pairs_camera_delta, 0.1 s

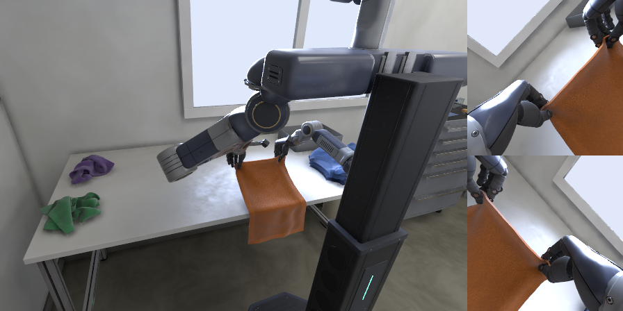R 220 16 1234, -11 85 52, -63 -47 62, 0, tips 18 43 123, 22 54 126, 3 48 125, -13 47 121, -28 49 109. L 23 45 1160, -5 83 55, 8 55 -83, 0, tips 16 -40 124, 22 -51 126, 4 -49 126, -13 -47 122, -28 -49 110. Base. Camera 1491, 4 -89 -46

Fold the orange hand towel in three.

R: position x=-9 y=-8 z=+23 rotation rx=+1.9 ry=+0.1 rz=+1.1 thumb thumb_x=+4 thumb_y=+38 thumb_z=-24 index index_x=-4 index_y=-27 index_z=-14 middle middle_x=+3 middle_y=-12 middle_z=-7 ring ring_x=+0 ring_y=+0 ring_z=+0 | L: position x=-9 y=-9 z=+23 rotation rx=+1.4 ry=+0.5 rz=+0.2 thumb thumb_x=+6 thumb_y=-43 thumb_z=-26 index index_x=-4 index_y=+27 index_z=-15 middle middle_x=+1 middle_y=+15 middle_z=-9 ring ring_x=+0 ring_y=+0 ring_z=+0 little little_x=+0 little_y=+0 little_z=+0
